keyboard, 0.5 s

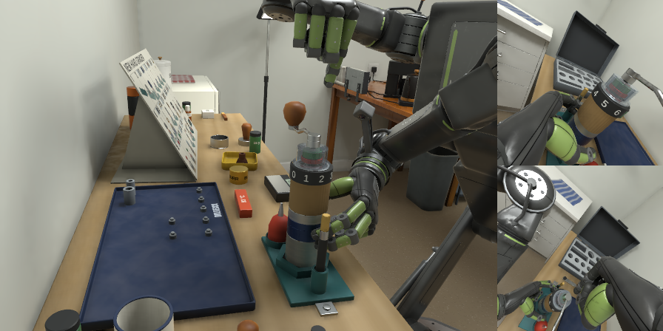R 105 64 513, -1 100 0, 17 1 -99, 0, tips 21 44 81, 17 51 125, 6 43 75, -10 40 66, -22 39 60. L 97 274 502, -89 38 -26, -28 0 96, 70, tips 14 -4 124, 24 -90 126, 6 -90 125, -10 -41 60, -22 -40 55. Base. Camera 350, 1 35 94, 100 -3 0

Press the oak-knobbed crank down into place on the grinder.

R> d31 r23 w32 index 1 -3 0 L> d45 r22 w14 x2 thumb 1 -1 0 ring 0 0 5 little 1 1 3
